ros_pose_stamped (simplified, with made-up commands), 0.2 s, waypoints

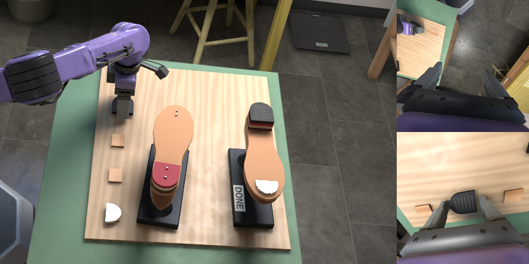R 500 -107 31, -1 0 -100, -14 -99 0, 73. L 556 188 354, 0 0 -100, 0 100 0, 94. Base. Camera 324 -1273 1250, 21 64 -74, 98 -16 14
right_pose: {position: {x: 0.5003, y: -0.1065, z: 0.0312}, orientation: {x: 0.998, y: -0.068, z: -0.003, w: 0.001}}
right_gripper: {position: 0.0733}
left_pose: {position: {x: 0.5564, y: 0.1879, z: 0.3539}, orientation: {x: 0.000, y: -1.000, z: 0.000, w: 0.000}}
left_gripper: {position: 0.0940}
base: {forward: 0.0000, left: 0.0000, turn_left: 0.000}

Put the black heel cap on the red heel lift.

right_pose: {position: {x: 0.5003, y: -0.1059, z: 0.0308}, orientation: {x: 0.998, y: -0.061, z: 0.002, w: 0.001}}
left_pose: {position: {x: 0.5557, y: 0.1876, z: 0.3543}, orientation: {x: 0.000, y: -1.000, z: 0.000, w: 0.000}}
base: {forward: -0.0003, left: 0.0000, turn_left: 0.000}
